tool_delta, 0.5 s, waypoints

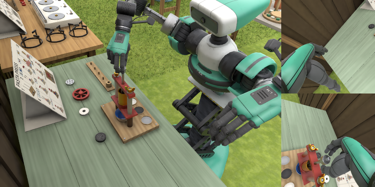R -57 511 726, -1 100 1, -25 1 -97, 36, tips 15 21 124, 24 72 125, 6 72 125, -10 41 65, -22 39 59. L 239 406 335, 0 100 0, 97 0 23, 96, tips 15 12 123, 21 -106 124, 4 -106 125, -13 -107 122, -28 -104 102. Base. Camera 1592, 2 67 74, 100 -3 0

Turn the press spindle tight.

R500501501499500370485t500508500i500492500m500492500r500499501l500500500 L500500500
